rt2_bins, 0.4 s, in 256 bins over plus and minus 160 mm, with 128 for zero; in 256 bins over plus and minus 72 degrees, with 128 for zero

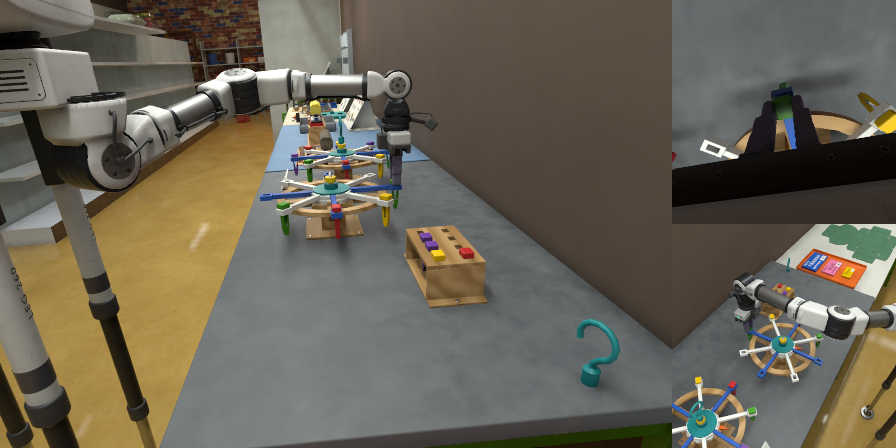R 842 181 117, -2 1 -100, -13 -99 0, 19. Base. Camera 497 -791 402, 18 92 -36, 98 -21 -6

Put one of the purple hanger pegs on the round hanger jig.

0 128 128 129 128 128 128 183 128 128 128
